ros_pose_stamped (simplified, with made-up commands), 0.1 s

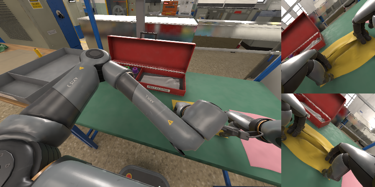R 382 -273 20, 0 1 -100, 100 3 0, 28, tips 17 25 124, 26 69 124, 6 69 124, -13 40 66. L 383 -110 20, 0 0 -100, -100 -5 0, 16, tips 17 -31 124, 25 -63 124, 6 -62 124, -13 -40 67. Base. Head 14 46. Camera 128 20 417, 68 17 -72, 25 -97 0
right_pose: {position: {x: 0.3825, y: -0.2729, z: 0.0199}, orientation: {x: -0.697, y: -0.717, z: -0.005, w: 0.004}}
right_gripper: {position: 0.0276}
right_thumb: {thumb_x: 0.0167, thumb_y: 0.0247, thumb_z: 0.1236}
right_index: {index_x: 0.0255, index_y: 0.0687, index_z: 0.1242}
right_middle: {middle_x: 0.0056, middle_y: 0.0690, middle_z: 0.1243}
right_ring: {ring_x: -0.0131, ring_y: 0.0401, ring_z: 0.0664}
left_pose: {position: {x: 0.3829, y: -0.1099, z: 0.0201}, orientation: {x: 0.725, y: -0.689, z: 0.000, w: 0.000}}
left_gripper: {position: 0.0155}
left_thumb: {thumb_x: 0.0171, thumb_y: -0.0306, thumb_z: 0.1238}
left_index: {index_x: 0.0249, index_y: -0.0628, index_z: 0.1244}
left_middle: {middle_x: 0.0056, middle_y: -0.0624, middle_z: 0.1244}
left_ring: {ring_x: -0.0131, ring_y: -0.0402, ring_z: 0.0670}
base: {forward: 0.0000, left: 0.0000, turn_left: 0.000}
head: {pan: 0.249, tilt: 0.798}

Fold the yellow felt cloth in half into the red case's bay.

right_pose: {position: {x: 0.3827, y: -0.2730, z: 0.0190}, orientation: {x: -0.697, y: -0.717, z: -0.004, w: 0.004}}
right_thumb: {thumb_x: 0.0170, thumb_y: 0.0242, thumb_z: 0.1231}
right_index: {index_x: 0.0252, index_y: 0.0694, index_z: 0.1239}
right_middle: {middle_x: 0.0056, middle_y: 0.0689, middle_z: 0.1243}
right_ring: {ring_x: -0.0133, ring_y: 0.0399, ring_z: 0.0665}
left_pose: {position: {x: 0.3830, y: -0.1098, z: 0.0196}, orientation: {x: 0.723, y: -0.691, z: 0.000, w: 0.000}}
left_gripper: {position: 0.0157}
left_thumb: {thumb_x: 0.0172, thumb_y: -0.0306, thumb_z: 0.1239}
left_index: {index_x: 0.0250, index_y: -0.0629, index_z: 0.1244}
left_middle: {middle_x: 0.0056, middle_y: -0.0625, middle_z: 0.1244}
left_ring: {ring_x: -0.0132, ring_y: -0.0404, ring_z: 0.0665}
